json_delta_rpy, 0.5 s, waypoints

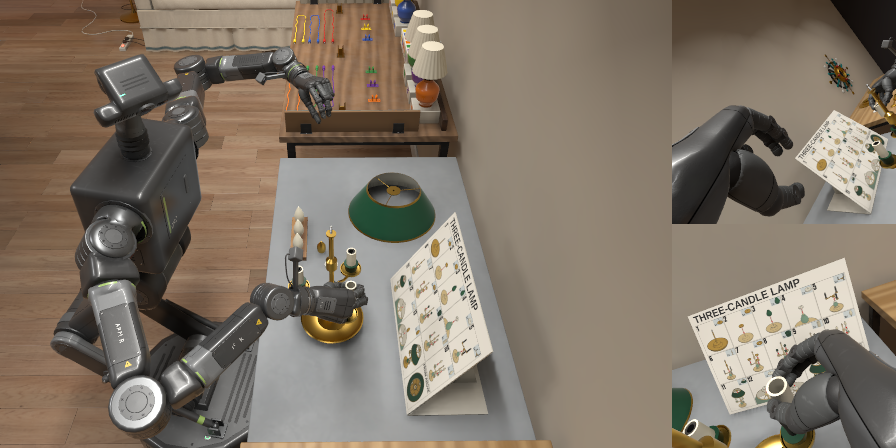R 515 -103 246, 19 80 -57, 97 -24 0, 19, tips 15 29 124, 23 62 125, 7 63 125, -10 43 56, -22 41 51. L 363 373 396, 49 -52 -70, -48 51 -71, 40, tips 15 -19 125, 23 -74 126, 6 -74 125, -10 -40 66, -21 -39 60. Base. Camera 612 -890 1197, -12 72 -69, 99 16 0

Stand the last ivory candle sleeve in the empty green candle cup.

{"right": {"position": {"x": -6.3, "y": 6.2, "z": -2.4}, "rotation": {"roll": -0.5, "pitch": 0.1, "yaw": 0.0}, "grip": 0.04, "thumb": {"thumb_x": 0.8, "thumb_y": 13.0, "thumb_z": -4.0}, "index": {"index_x": -0.1, "index_y": -6.7, "index_z": -1.9}, "middle": {"middle_x": -0.4, "middle_y": -6.5, "middle_z": -2.4}, "ring": {"ring_x": -0.1, "ring_y": 0.3, "ring_z": -0.1}, "little": {"little_x": 0.5, "little_y": 0.0, "little_z": -0.1}}, "left": {"position": {"x": 0.1, "y": -0.1, "z": 0.0}, "rotation": {"roll": 0.0, "pitch": -0.1, "yaw": 0.0}, "thumb": {"thumb_x": 0.1, "thumb_y": -0.4, "thumb_z": 0.0}, "index": {"index_x": 0.0, "index_y": 0.5, "index_z": 0.0}, "middle": {"middle_x": 0.0, "middle_y": -0.1, "middle_z": 0.0}, "ring": {"ring_x": -0.1, "ring_y": -0.5, "ring_z": -0.7}, "little": {"little_x": -0.6, "little_y": 0.0, "little_z": -0.5}}, "base": {"forward": 0.1, "left": 0.0, "turn_left": 0.0}}
